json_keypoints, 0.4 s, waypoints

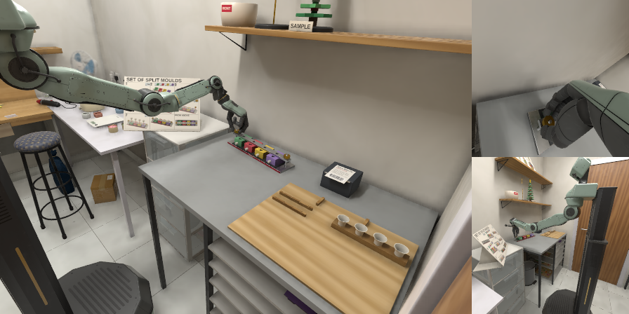R 851 -234 73, 0 0 -100, 44 -90 0, 19, tips 20 36 148, 31 72 150, 8 75 150, -13 50 70. Base. Camera -188 -947 594, 72 50 -48, 58 -81 3
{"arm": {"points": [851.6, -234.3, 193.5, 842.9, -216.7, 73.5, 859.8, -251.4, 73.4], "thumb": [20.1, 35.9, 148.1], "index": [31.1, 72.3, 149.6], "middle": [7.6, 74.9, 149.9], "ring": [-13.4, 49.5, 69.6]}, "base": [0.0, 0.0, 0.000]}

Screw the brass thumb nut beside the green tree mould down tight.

{"arm": {"points": [850.8, -234.1, 193.3, 840.9, -215.0, 73.4, 859.1, -253.1, 73.2], "thumb": [19.9, 34.0, 148.2], "index": [31.1, 73.4, 149.6], "middle": [7.6, 77.3, 150.2], "ring": [-13.3, 49.6, 69.1]}}
